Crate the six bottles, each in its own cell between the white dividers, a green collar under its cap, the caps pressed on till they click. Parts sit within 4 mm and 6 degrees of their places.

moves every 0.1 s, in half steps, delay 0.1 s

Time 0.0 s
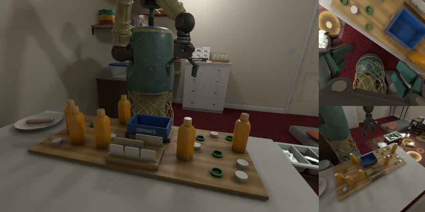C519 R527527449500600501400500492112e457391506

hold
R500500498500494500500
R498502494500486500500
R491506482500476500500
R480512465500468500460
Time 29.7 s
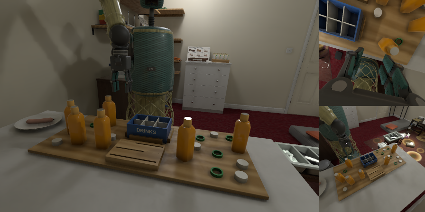C519 R456542441500600500402500521052e418389504

R429496469e448510498
R445502473e460510494
R467508484e480508493
R486506493e494504496
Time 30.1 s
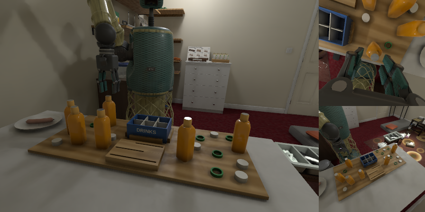C519 R443542435501600500402501521052e408392503

R496500498
hold
hold
R500512504
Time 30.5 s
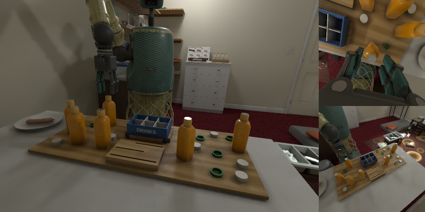C519 R442542434500600500402500521052e407392502

R500524508
R500534506
R500536502
R500530502
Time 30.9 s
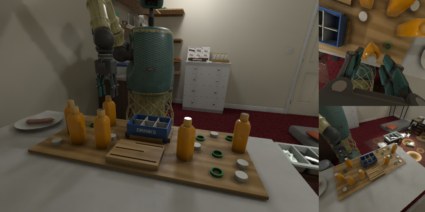C519 R442548435500600500402500521052e408393500

R502518500
R500508502
hold
R500500500
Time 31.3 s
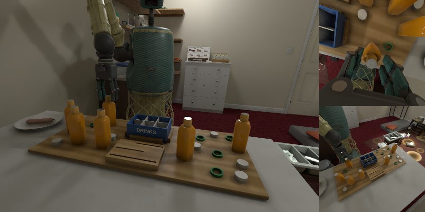C519 R442551435500600500402500521052e410395497

R502500500500502500460
R502500500500502500460
R500500500500500500460
R500500500500500500476
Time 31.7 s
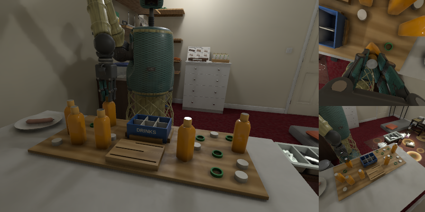C519 R442551435500600500403500522024e410395497

hold
hold
R502474500500496500500
R506448496500492500500
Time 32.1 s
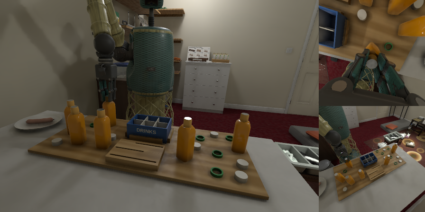C519 R442551435500600500402500522024e410395497

R527424487500486500500e478480533
R551418474500480500500e487486523
R572430459500478500500e508496504
R584446452500478500500e523506485
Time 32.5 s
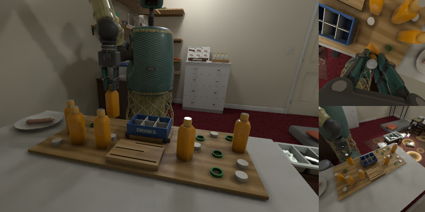C519 R449536431500600501401500510024e407392503

R592462450500480500500e535514470
R596474448498482500500e542520462
R598484448498482498500e546526456
R598492448500480498500e550530452
